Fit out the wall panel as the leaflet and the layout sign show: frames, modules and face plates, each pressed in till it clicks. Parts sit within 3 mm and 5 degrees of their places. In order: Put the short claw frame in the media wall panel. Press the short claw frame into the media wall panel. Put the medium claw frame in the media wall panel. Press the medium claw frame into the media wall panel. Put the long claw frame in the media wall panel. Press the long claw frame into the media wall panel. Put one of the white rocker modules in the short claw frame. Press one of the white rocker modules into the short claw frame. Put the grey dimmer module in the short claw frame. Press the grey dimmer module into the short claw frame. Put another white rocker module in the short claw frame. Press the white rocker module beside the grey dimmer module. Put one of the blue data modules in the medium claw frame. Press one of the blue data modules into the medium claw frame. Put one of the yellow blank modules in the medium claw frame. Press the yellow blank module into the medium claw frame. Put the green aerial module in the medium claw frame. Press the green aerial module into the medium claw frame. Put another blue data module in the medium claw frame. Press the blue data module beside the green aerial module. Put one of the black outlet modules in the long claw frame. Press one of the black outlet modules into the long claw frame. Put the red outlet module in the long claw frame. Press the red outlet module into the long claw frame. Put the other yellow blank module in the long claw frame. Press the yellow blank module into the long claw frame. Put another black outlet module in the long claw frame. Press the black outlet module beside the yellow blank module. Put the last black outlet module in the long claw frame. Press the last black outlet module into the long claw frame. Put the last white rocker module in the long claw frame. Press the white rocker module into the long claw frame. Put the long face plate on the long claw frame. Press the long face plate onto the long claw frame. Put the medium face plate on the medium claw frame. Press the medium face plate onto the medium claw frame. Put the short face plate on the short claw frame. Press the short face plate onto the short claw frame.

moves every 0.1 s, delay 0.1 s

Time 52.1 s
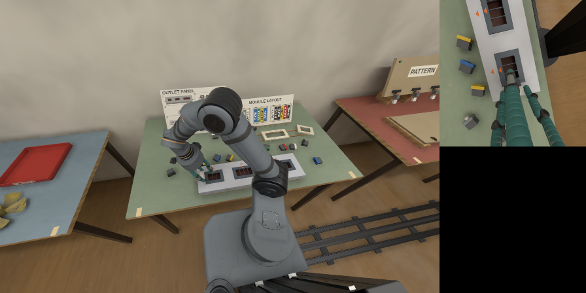C551 R483666337530595505561485422053e501555319

R509504501
hold
hold
R510498502499501500494
R518495503499501502500
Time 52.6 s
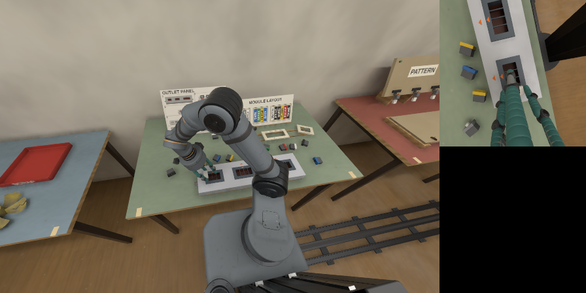C551 R486666338533594506560484422052e501555319

R527495505499500504500
R534498505499500505500
R529502504499501505500
R520503503499501503500
R509502502
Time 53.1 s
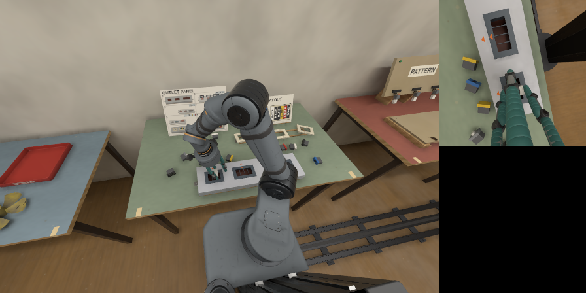C551 R500665340526597504560487421052e516550319

hold
R500500500
hold
hold
hold
R499500500500500498500
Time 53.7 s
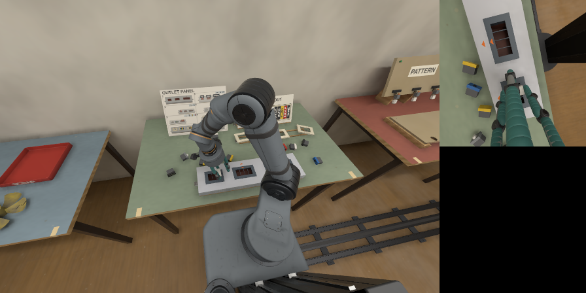C551 R503666340525597503560487421052e518550319

R499500501501500495500
R499501501501500494500
R500503500
R500504500
R501505500
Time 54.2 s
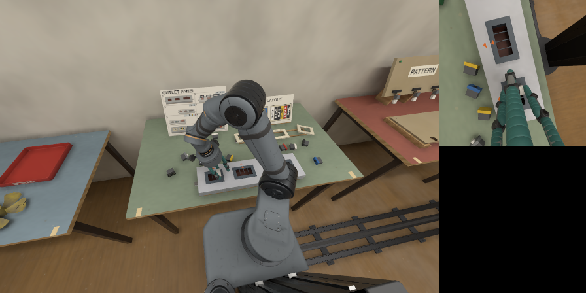C551 R503666340531595504559484421052e514551320

R500505500
R500506500
R500506500
R500506500
R500505500
